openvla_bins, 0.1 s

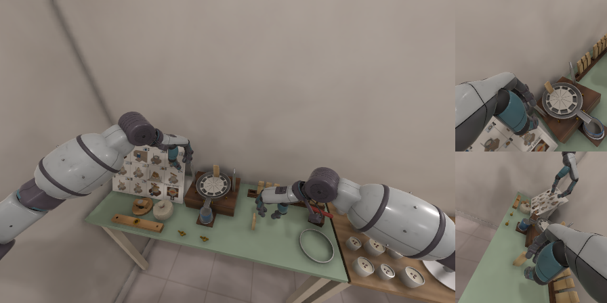R 165 246 649, -2 77 63, -89 -30 33, 19, tips 21 38 153, 34 78 155, 9 77 155. L -195 49 704, 2 79 61, -50 54 -68, 25, tips 21 -35 153, 33 -80 154, 9 -80 154. Base. Head 6 38. Camera 744, 0 -79 -62

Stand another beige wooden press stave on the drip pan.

148 133 123 127 142 138 41 128 128 128 128 128 128 128 128 128 147 138 125 127 145 139 53 128 128 128 128 128 128 128 128 128 128 128 128 128 128
